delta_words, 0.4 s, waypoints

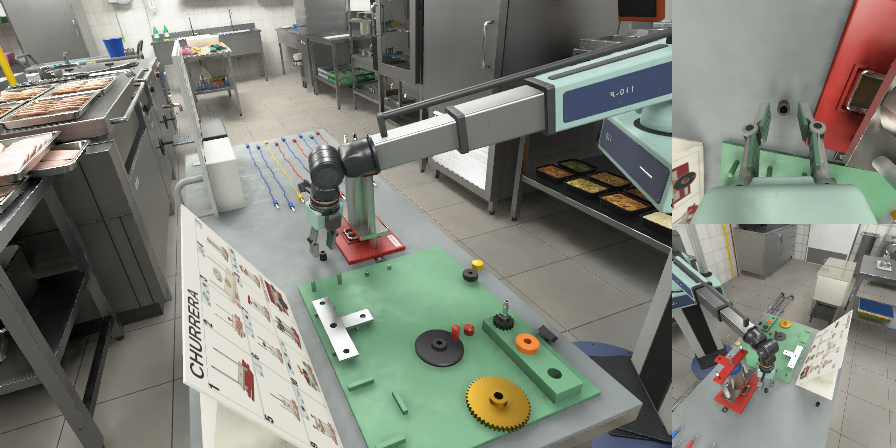R -82 529 840, -14 97 21, 83 0 56, 36. Base. Camera 568, -5 49 87, 100 9 0

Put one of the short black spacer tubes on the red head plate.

R down 12 tipaway 0 B500500500
